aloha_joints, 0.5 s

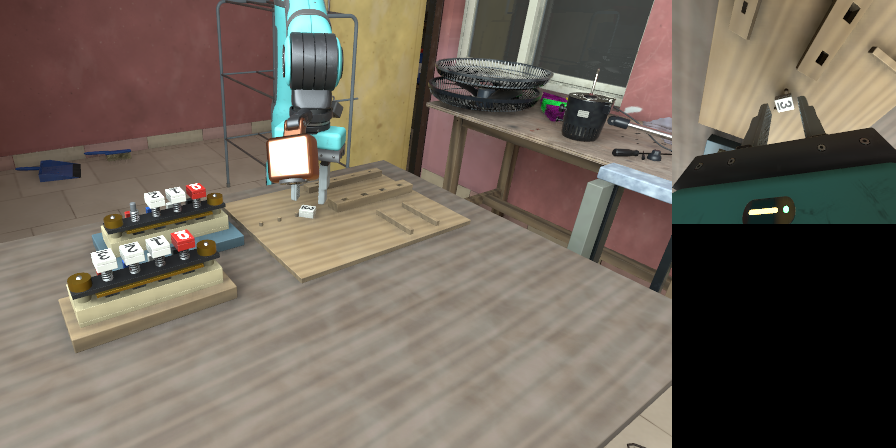R joints 42 1 110 0 68 21, 495 -394 48, 0 0 -100, 89 45 0, 38. Camera 1017 -971 402, -55 69 -47, 77 64 5
[0.736, 0.020, 1.928, -0.001, 1.191, 0.369, 0.35]

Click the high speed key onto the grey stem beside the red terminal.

[0.735, 0.031, 1.954, -0.002, 1.157, 0.360, 0.35]
